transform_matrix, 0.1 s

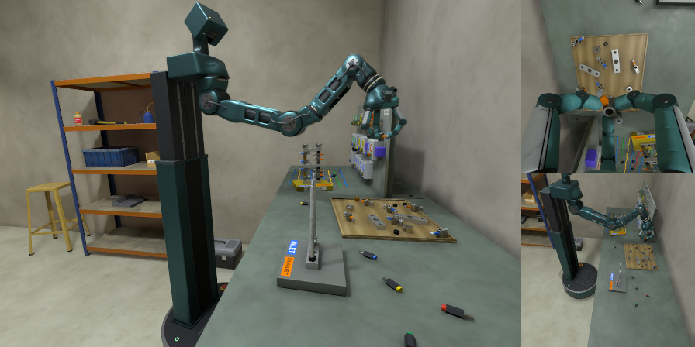R 703 -13 277, 10 -1 -100, -95 29 -9, 19, tips 0 -18 136, 15 9 136, -15 9 136. Base. Camera 694 -871 342, -42 88 -20, 90 43 -3
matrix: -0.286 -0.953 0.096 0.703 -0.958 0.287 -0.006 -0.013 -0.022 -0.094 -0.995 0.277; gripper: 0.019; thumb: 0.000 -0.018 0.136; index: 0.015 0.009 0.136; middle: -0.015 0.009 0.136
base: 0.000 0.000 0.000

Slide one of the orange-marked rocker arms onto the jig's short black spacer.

matrix: -0.286 -0.953 0.095 0.704 -0.958 0.287 -0.005 -0.013 -0.022 -0.092 -0.995 0.276; gripper: 0.004; thumb: 0.000 -0.017 0.136; index: 0.012 0.007 0.134; middle: -0.014 0.009 0.135
base: 0.000 0.000 -0.113
